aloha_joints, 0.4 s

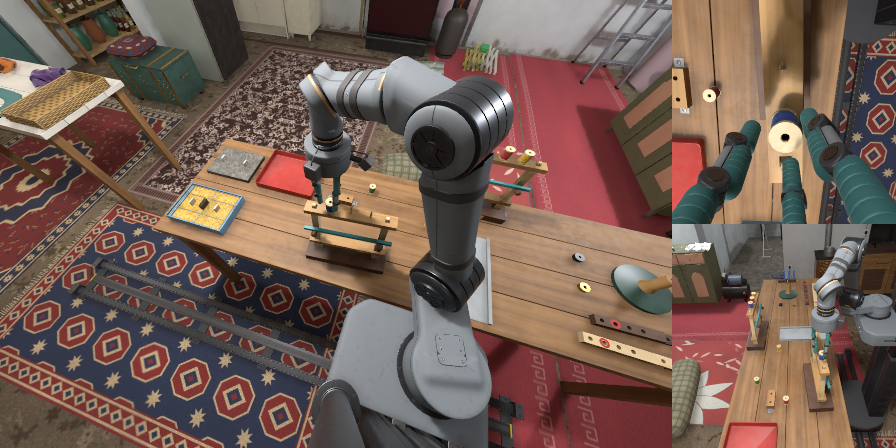R joints -13 -48 16 96 -23 81 -99, 377 332 330, 0 -1 -100, -69 -72 1, 43. Torso joints 836. Base. Camera 4 190 854, 49 17 -86, 32 -95 0
[-0.231, -0.836, 0.279, 1.675, -0.406, 1.418, -1.720, 0.33, 0.836, 0.000, 0.000, 0.000]

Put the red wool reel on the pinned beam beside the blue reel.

[-0.272, -0.673, 0.402, 1.367, -0.500, 1.655, -1.934, 0.38, 0.836, 0.000, 0.000, 0.000]
